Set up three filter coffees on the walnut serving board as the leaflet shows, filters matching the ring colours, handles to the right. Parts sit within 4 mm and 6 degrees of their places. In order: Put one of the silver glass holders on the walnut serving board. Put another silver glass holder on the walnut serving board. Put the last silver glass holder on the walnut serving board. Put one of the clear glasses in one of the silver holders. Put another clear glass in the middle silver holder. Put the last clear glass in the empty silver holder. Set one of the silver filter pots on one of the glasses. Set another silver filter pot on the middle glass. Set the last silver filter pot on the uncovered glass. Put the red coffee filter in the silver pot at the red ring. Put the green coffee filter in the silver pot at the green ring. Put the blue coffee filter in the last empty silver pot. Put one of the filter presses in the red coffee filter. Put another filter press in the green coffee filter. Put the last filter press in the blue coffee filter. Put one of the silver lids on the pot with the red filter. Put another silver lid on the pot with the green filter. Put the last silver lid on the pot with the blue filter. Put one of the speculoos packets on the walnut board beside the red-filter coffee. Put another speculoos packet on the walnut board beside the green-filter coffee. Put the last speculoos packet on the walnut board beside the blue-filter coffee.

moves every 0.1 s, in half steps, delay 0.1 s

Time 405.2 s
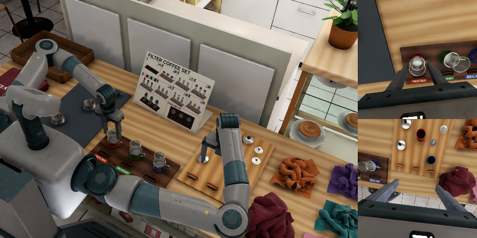C547 R550789451500600500589500454128e547744369 L430824520500600500589500454066e359736564

L487412514
L470422541
L453448571
L436478594
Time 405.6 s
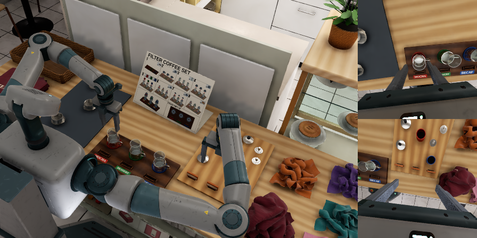C547 R550789450500600500589500454128e547744369 L428811523501600500589499454066e354727563

L433498600500500502514
L431512601
L433520600e413520501
L433526600e417522497
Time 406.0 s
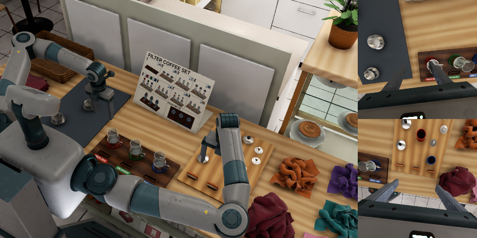C547 R549789451500600500589500454128e547744369 L417809540500600500589500454080e336729565

L434528598e426522495
L434532598
L436536598
L436540596
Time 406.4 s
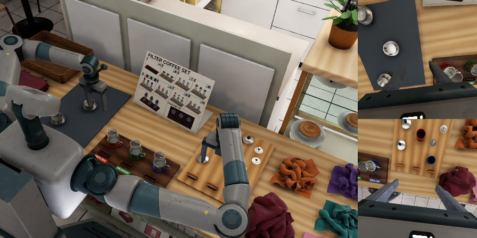C547 R550789450500600500589500454128e547744369 L405814558500600499589500454080e321733564

L436542594
L437546592
L442550587e469528494
L453546567e480524496
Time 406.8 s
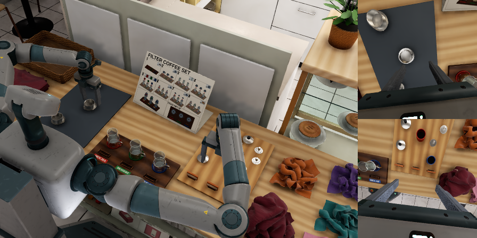C547 R550789451500600500589500454128e547744369 L394822575500600499589500454080e312739562

L470536543e490516498
L484522520
hold
hold
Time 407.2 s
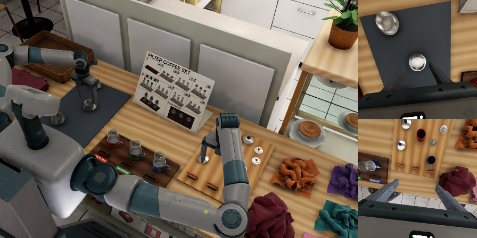C547 R550789451500600500589500454128e547744368 L388829585500600499589500454080e308743562

L498498500
hold
L498502500
L501514496
L501528494
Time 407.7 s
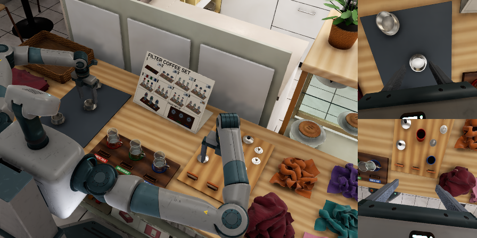C547 R550789451500600500589500454128e547744369 L388830585500600500589500454080e308743562

L501538494
L498540498
L498530498500500498500
L498518498
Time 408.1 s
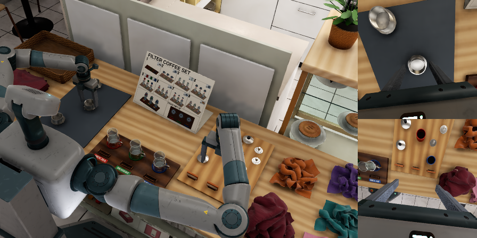C547 R550789451500600500589500454128e547744369 L388836585500600500589500454080e309746562

hold
L498500500
hold
L498498500500500500475
hold
